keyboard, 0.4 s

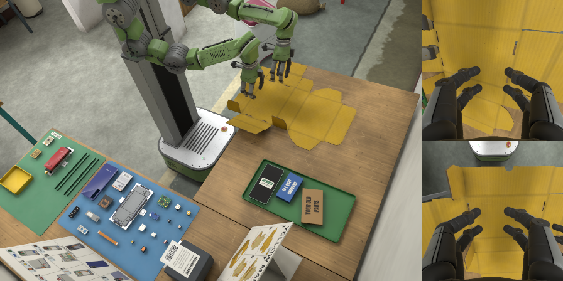R 1 1034 987, 2 100 3, 53 -4 85, 40, tips 18 -28 147, 18 28 146, -18 28 146, -18 -28 147. L 124 1053 1068, -12 95 -27, 44 30 85, 42, tips 18 28 146, 18 -30 147, -18 -28 147, -18 29 147. Base. Camera 1128, -14 80 58, 98 17 0

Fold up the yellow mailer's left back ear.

R> d7 f38 w3 k1 e1 j1 L> d105 r2 w25 k24 q6 j3 x1 ring 0 -1 -1
